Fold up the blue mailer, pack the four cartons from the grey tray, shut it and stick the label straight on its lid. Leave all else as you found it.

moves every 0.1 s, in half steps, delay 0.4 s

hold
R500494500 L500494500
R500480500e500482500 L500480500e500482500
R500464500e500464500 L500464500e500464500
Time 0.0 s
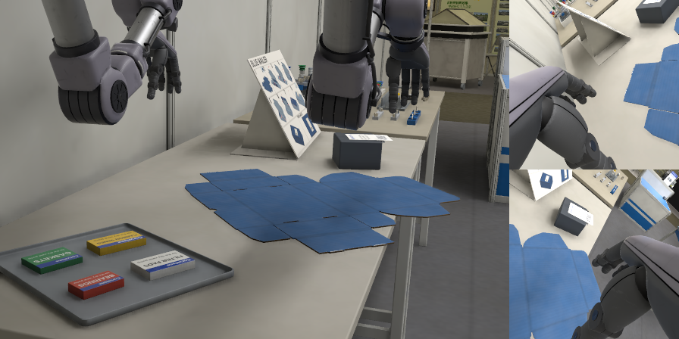C514 R573550598500600500530500596096t515488623i526605624m505606625r484606622l460602603e533536510 L451551623500600500471500404096t515512623i526395624m505394625r484394622l460398603e435542530

R502454501e500456500 L502456501e500456500
R500462500e500460500 L500462500e500460500
R500470500e499466497 L500470500e499466497
hold
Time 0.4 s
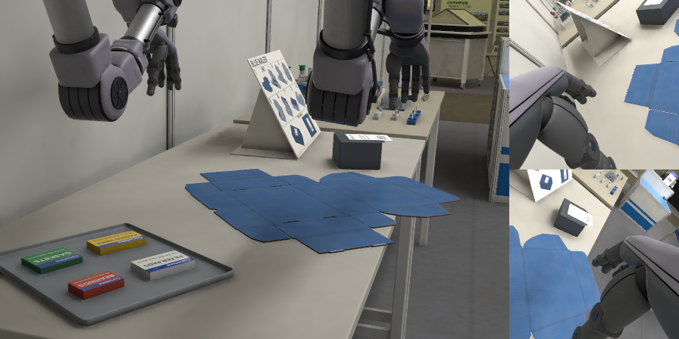C514 R573547598500600500530500595096t515488623i526605624m505606625r484606622l460602603e533535511 L451548623500600500471500404096t515512623i526395624m505394625r484394622l460398603e435540531

hold
hold
hold
hold
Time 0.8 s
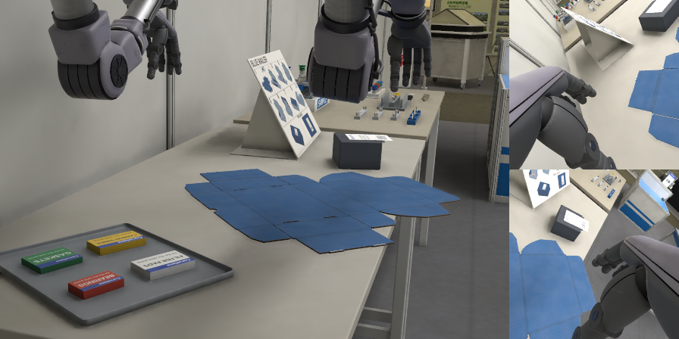C514 R573540598500600500530500595096t515488623i526605624m505606625r484606622l460602603e533526511 L451541623500600500471500404096t515512623i526395624m505394625r484394622l460398603e435531531

hold
Rm500491500r500498500
Rm500470494r502475500l502490504
Rm500447474r505445484l508461504
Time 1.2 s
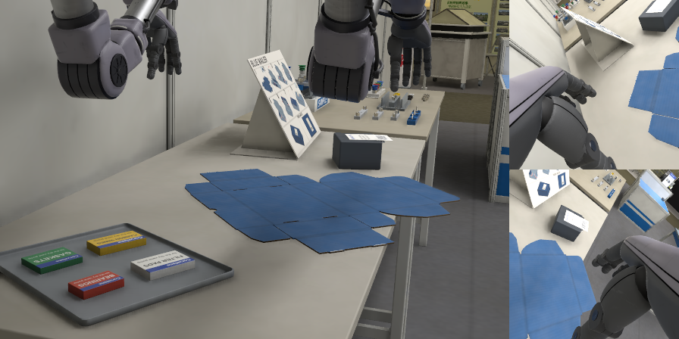C514 R573540598500600500530500595096t515488623i526605624m505606625r484606622l460602603e533525510 L451541623500600500471500404096t515512623i526395624m505394625r484394622l460398603e435531531

Ri500499500m500448453r505440458l513439483
Rm500468456r502460446l510448455
Rr500488463l505474456
Ri500501500m500499492r500498483
Rm500500498r500500495l500500493
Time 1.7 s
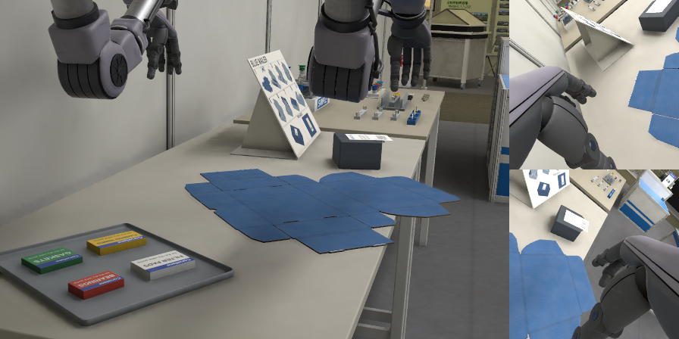C514 R573540598500600500530500595087t515488623i526605624m505575619r486580621l463589608e533525510 L451541623500600500471500404096t515512623i526395624m505394625r484394622l460398603e435531531

R508502495501504498500t500502500i499494501l500500496 L497496508504498501500t500498501i500502501m500502500r500502500l500501501
R543514475507522490500t500505501i499489501 L488480537523488505500i500501500m500501500r500504500l501503501
R575526456513538480500t500508501i499488501 L476462566541480510500t500488503i500506502m500503501
R584524445515540477500t500510501i499490499 L475448572549480516500t500498501i500502501m500503500
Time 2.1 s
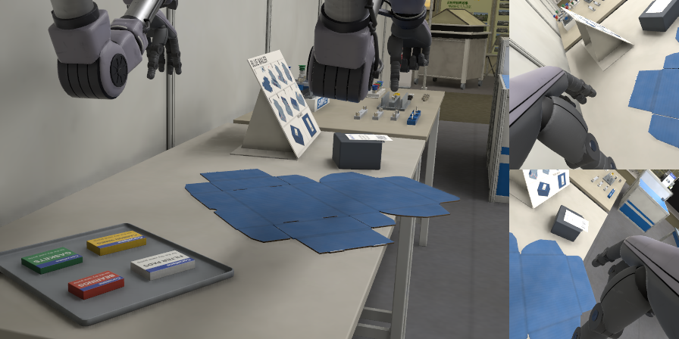C514 R573540598500600500530500595072t515488623i526605624m505544575r489540569l473537563e533525510 L451541623500600500471500404096t515512623i526395624m505394625r484394622l460398603e435531531

R579514444519536474500t500511500i499490494 L475438567553482518500
R574504446520530473500t500511496i499490490 L482430560553488518500t500504499
R562500445520526473500t500511490i499490486 L490428551551492521500
R554492447521520471500t500511487i500495493 L499422545551496524500
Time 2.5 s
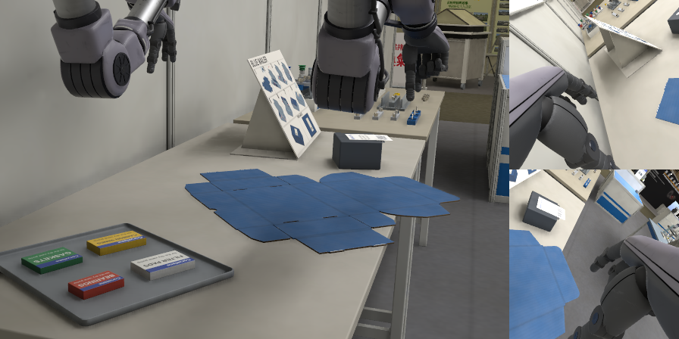C514 R585543592510599506547490588059t515494624i525594626m505544575r489540567l473537560e535529504 L447535633494598520480518404094t515506625i526398625m505396626r484397622l461401604e436531531

R546484449521514468500t500510488i500496494 L509418537553500525500
R533480453522508469500t500504493i500497497 L523416527552506527500
R521478457521502471500t500501499i500500499 L535416520549510527500
R509476461520496473500t500505500i499495498m500500498r500500498l500500499 L547422512545514530500
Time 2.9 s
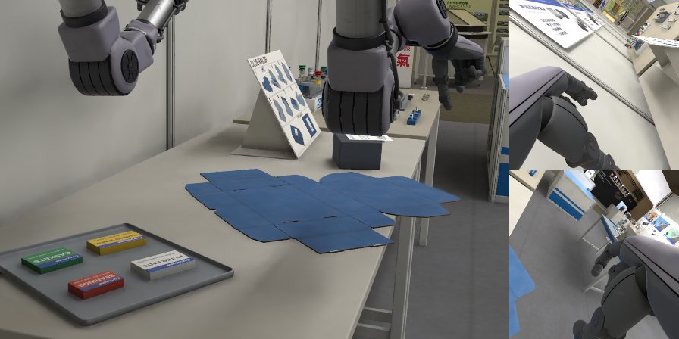C514 R600543581531594516560467573037t515509618i524579613m505544575r489540567l473537560e538535489 L443519647478582553482550415095t515509624i525399626m505398625r484398622l461401604e440530531

R499474466519492474500t500501499i500499500m500500499r500500499 L561424506544518531500
R486476470516486475500t500503499i500497499 L574434496541522532500
R473480475514480478500t500499498i500502500m500500501r500500501 L585442491540526534500
R462484478512476482500t500499499l500500501 L594452485536530536500e501498503
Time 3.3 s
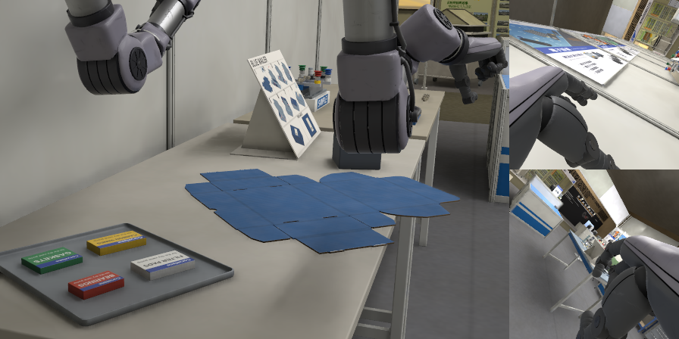C514 R608538571552581529553443563030t515515610i524577610m505544575r489540566l473537560e540537473 L448500654467551579466572440095t515509624i525399626m505398625r484398622l461401604e443529531

R454490479510474485500 L600466479532534535500e503496502
R444496480507468486500t500499500 L611480472528538537500
R437504480502466489500 L616496466523538539500
R427512476499462494500 L617510460520540539500
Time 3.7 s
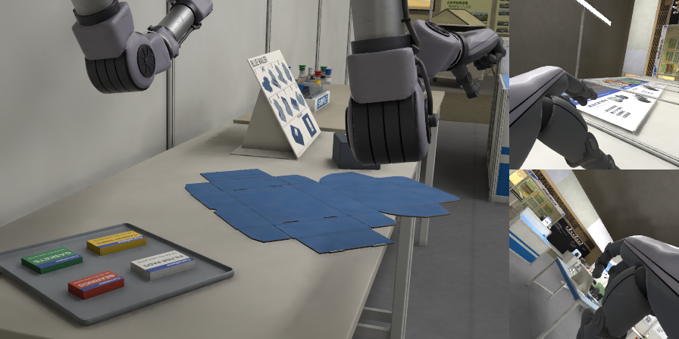C514 R604532565560566544535428560026t515518609i523575609m505544574r489540566l473537559e542537456 L465484653473517595440574470095t515509624i525399626m505398625r484398622l461401604e446528531

R417520474496460495500 L621524455518544543500
R415528469492460497500 L618542448512546544500
R409536464487458501500 L614556443508546546500
R407542456482458505500e512466438 L604570439504546545500
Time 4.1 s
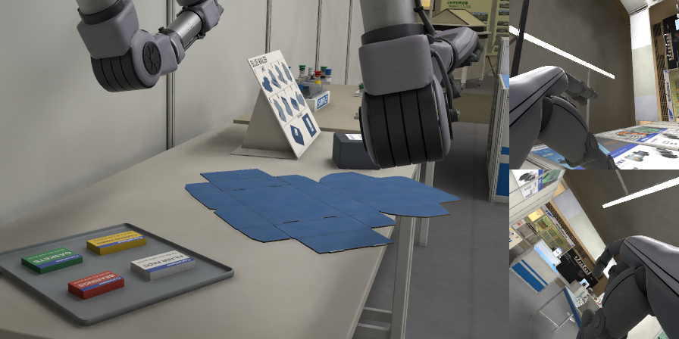C514 R590532561554559560513424563028t515517608i524576609m505544574r489540566l473537560e544534441 L491480647498494600417556502095t515509624i525399626m505398625r484398622l461401604e449527531

R405548448477458506500e526460438 L599582433500548548500
R407554437474458507500e533452445 L580588433496546546500
R414554434473462509500 L546560456495530530500
R446534458481476507500 L513524484
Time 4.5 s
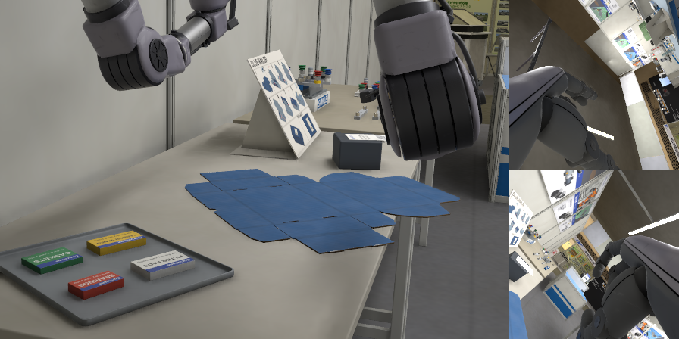C514 R570539554536563569492429570028t515517608i524576609m505544574r489540566l473537560e546527427 L517490635533491594409525534095t515509624i525399626m505398625r484398622l461401604e452526531

R482512488 L501504498
hold
L500500500500502500500
hold
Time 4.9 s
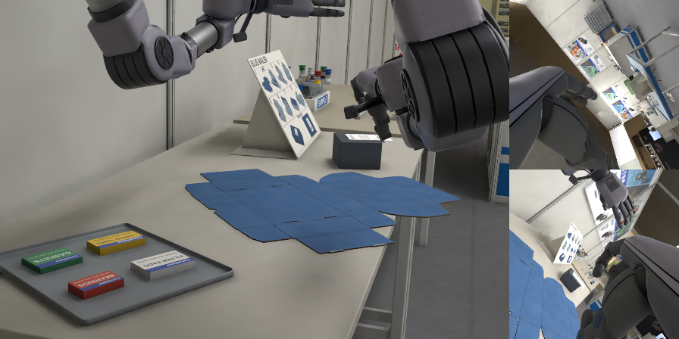C514 R550550540515577562475442577028t515517608i524576609m505544574r489540566l473537560e549519414 L532505623556505583417503555095t515509624i525399626m505398625r484398622l461401604e454526530

hold
R468514491492482497500 L494530501479500503500
R435530479484466495500 L487560501460498507500
R425534472483460493500 L483570501454496508500
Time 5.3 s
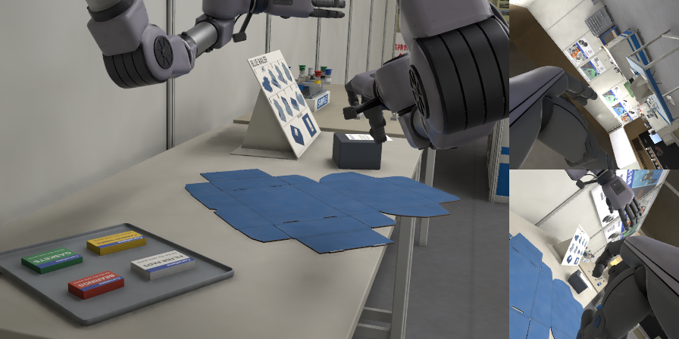C514 R550551540513578562473443578028t515517608i524576609m505544574r489540566l473537560e551518413 L532506623556505582417503556095t515509624i525399626m505398625r484398622l461401604e454525531

R427534466482458495500 L482570498453496505500
R433534461480460494500 L481568497453494505500
R436536456479458496500 L476568496452490507500
R441534452479460496500 L473564497454488508500
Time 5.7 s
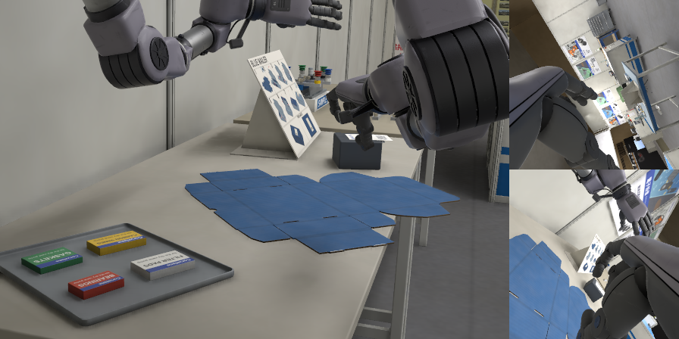C514 R540555537506582557459450576028t515517608i524576609m505544574r489540566l473537560e550518413 L530515624555523580417511554095t515509624i525399626m505398625r484398622l461401604e452526532

R444532447477458495500 L472566496453488510500
R449530443476460496500 L470562495454486508500
R455528442478460497500 L467562495454484508500
R460526438478462497500 L467560493456482509500
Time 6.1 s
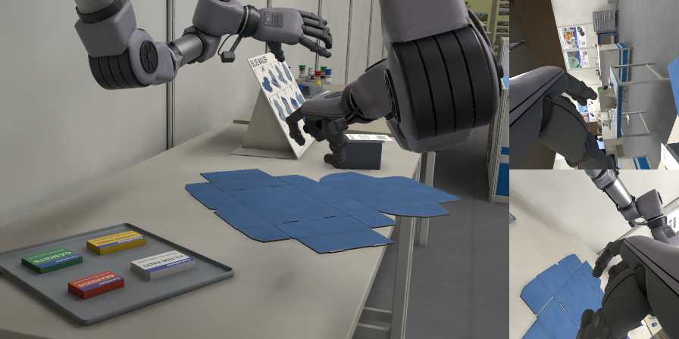C514 R525563527494589545435463566028t515517608i524576609m505544574r489540566l473537560e545519414 L525531622549552570413525542095t515509624i525399626m505398625r484398622l461401604e447527533

R463524433475460498500 L464558493456480509500
R470520433473462497500 L462556492457478508500
R477516437475466498500 L459554493458476509500
R484508459483478501500 L458554491457474510500
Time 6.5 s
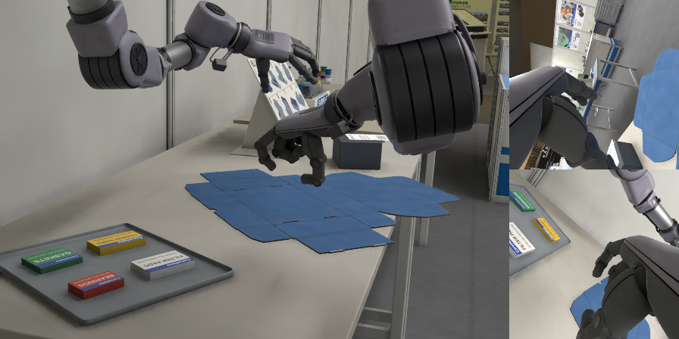C514 R514570514487596527417475549028t515517608i524576609m505544574r489540566l473537560e541521414 L518546621538577552407531522095t515509624i525399626m505398625r484398622l461401604e443527535

R495502485 L458552491458474509500
R501500498497498501500 L459548493460472510500
R500500500 L459546493463472509500
L474526495477482506500
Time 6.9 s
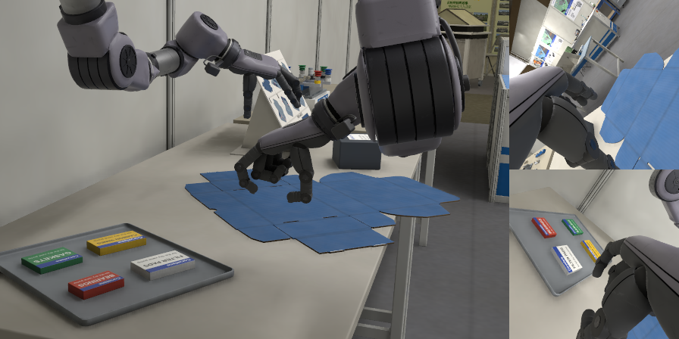C514 R509574501485599508406484531028t515517608i524576609m505544574r489540566l473537560e538522415 L510557618527591532404529499095t515509624i525399626m505398625r484398622l461401604e438528536

L489508498
L500500500
hold
hold
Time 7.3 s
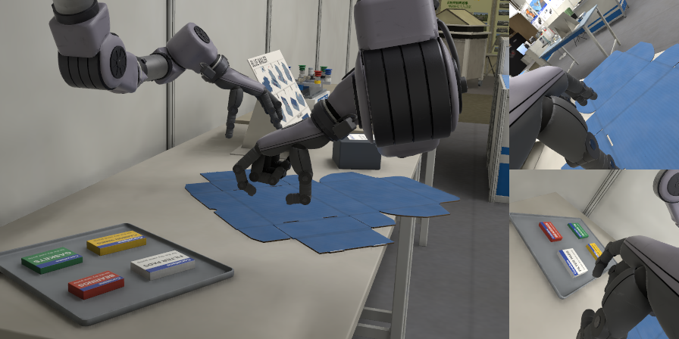C514 R508574499485599504405484528028t515517608i524576609m505544574r489540566l473537560e537522415 L501569616516598508406518472095t515509624i525399626m505398625r484398622l461401604e433528538

B503495506
B509487515
B515478527
B521470536
B527462546
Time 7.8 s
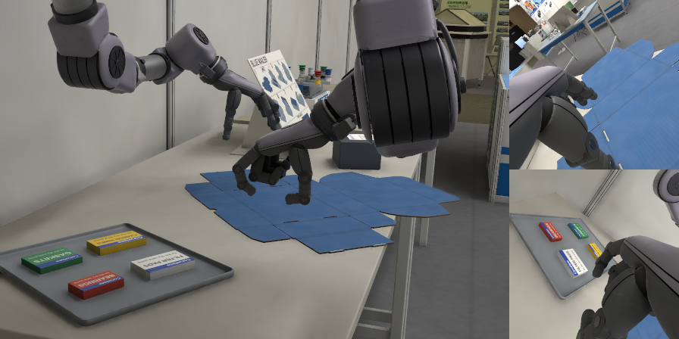C514 R508574499485599504405484528028t515517608i524576609m505544574r489540566l473537560e537522415 L499570615515599505406515469095t515509624i525399626m505398625r484398622l461401604e433528538

B532456553
B535453558
B537450562
B539448565
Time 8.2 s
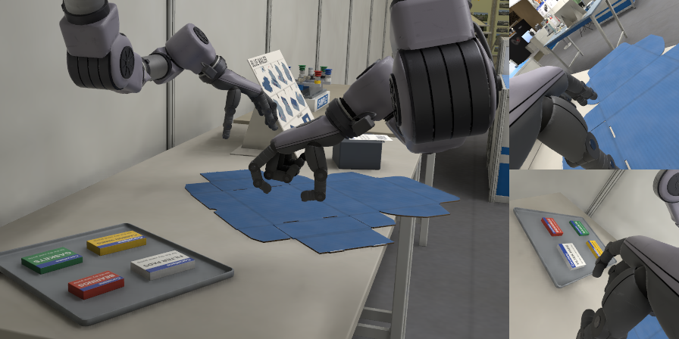C514 R515574504484599503404484521028t515517608i524576609m505544574r489540566l473537560e551522424 L498570620514599506409515462095t515509624i525399626m505398625r484398622l461401604e438528538

B539447566
B538448565
B536451561
B533456555
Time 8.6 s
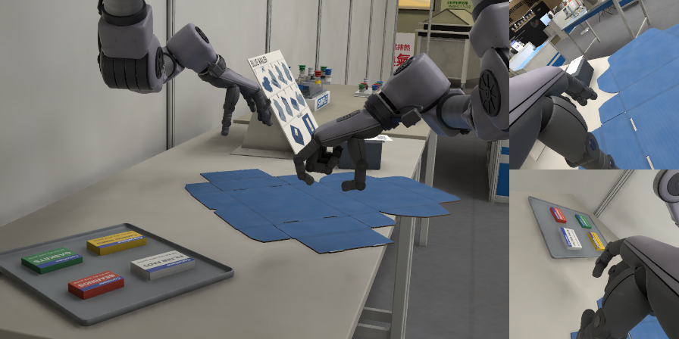C514 R531574518484599501401484507028t515517608i524576609m505544574r489540566l473537560e582522447 L497570630513599508416516449095t515509624i525399626m505398625r484398622l461401604e451528540

B529461549
B524467541
B518475530
B512482521
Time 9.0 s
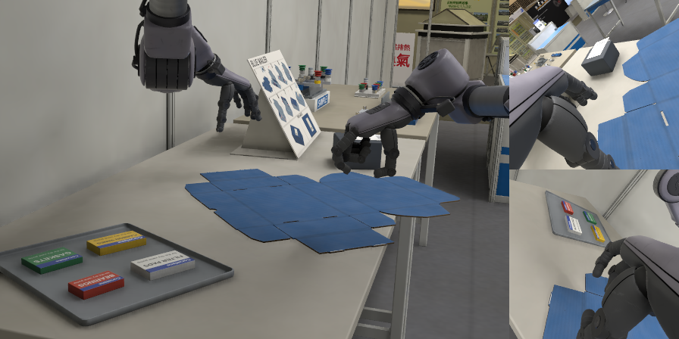C514 R549574542485599497402484485028t515517608i524576609m505544574r489540566l473537560e612522480 L491570643512599511429516431095t515509624i525399626m505398625r484398622l461401604e464528545

B505492510
hold
hold
hold
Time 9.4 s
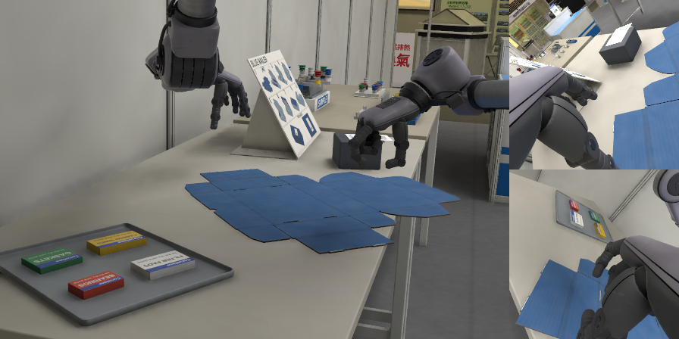C514 R557574558485599495405484472028t515517608i524576609m505544574r489540566l473537560e627522504 L486570651510599512438516423095t515509624i525399626m505398625r484398622l461401604e472528550

hold
hold
hold
R491544499 L491544499
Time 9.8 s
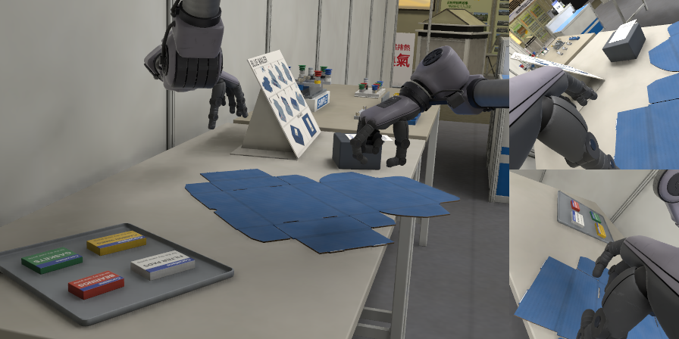C514 R557574560485599495406484471028t515517608i524576609m505544574r489540566l473537560e628522507 L485570651510599512440515422095t515509624i525399626m505398625r484398622l461401604e473528550

R484588499 L481586500
R481602497 L479604496
R488594500 L487596498502498501500
R496558499 L497558501
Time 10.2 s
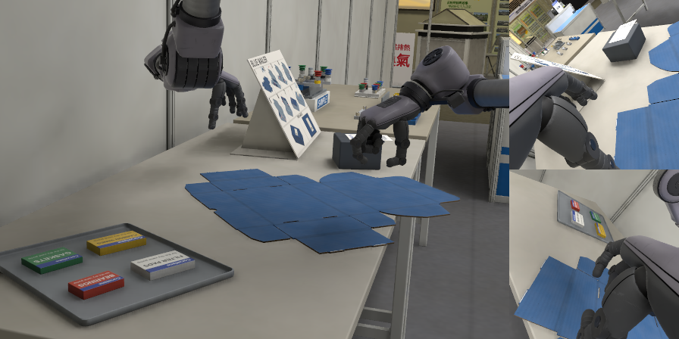C514 R558575560485599495406484470028t515517608i524576609m505544574r489540566l473537560e628522507 L485571652510599512440516422095t515509624i525399626m505398625r484398622l461401604e473528550

L500522500
hold
hold
R502520501 L500520500
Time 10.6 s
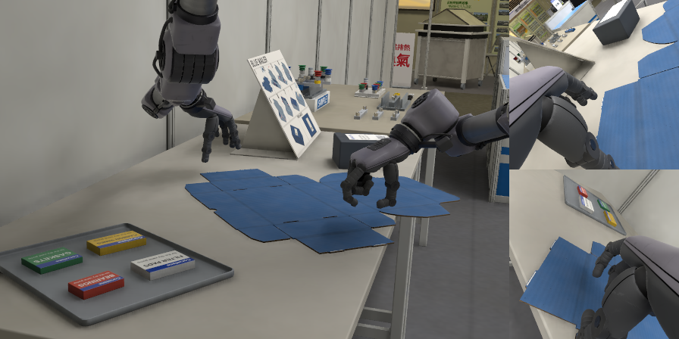C514 R554595559485599494406484471028t515517608i524576609m505544574r489540566l473537560e618526507 L481589651510599512440516421095t515509624i525399626m505398625r484398622l461401604e472526553

R502538501500498500500 L501538498
R502536501 L501536498
R502526501 L498526499
R500518500 L498518499
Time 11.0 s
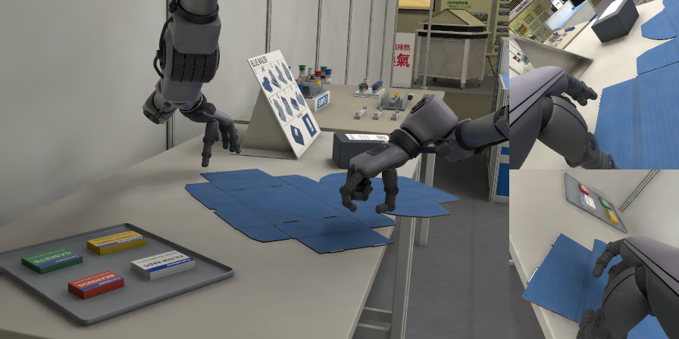C514 R554597559485599495406484470028t515517608i524576609m505544574r489540566l473537560e617527507 L481593651509599513440516421095t515509624i525399626m505398625r484398622l461401604e472526553

R498514499 L500514500
hold
hold
L500500500
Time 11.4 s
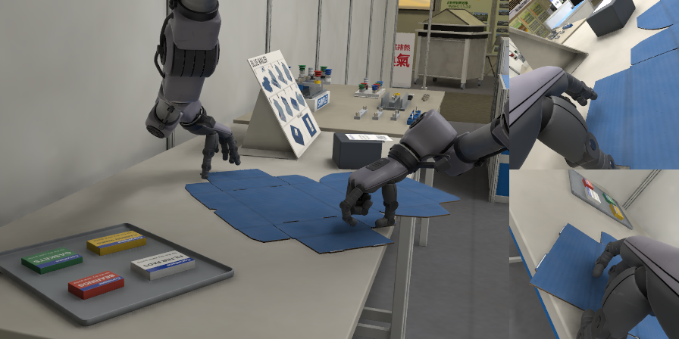C514 R555605560485599495406484470028t515517608i524576609m505544574r489540566l473537560e615528509 L481600651509599513440516421095t515509624i525399626m505398625r484398622l461401604e472524557

hold
hold
R500504500 L500504500
R499506502 L501506498
hold
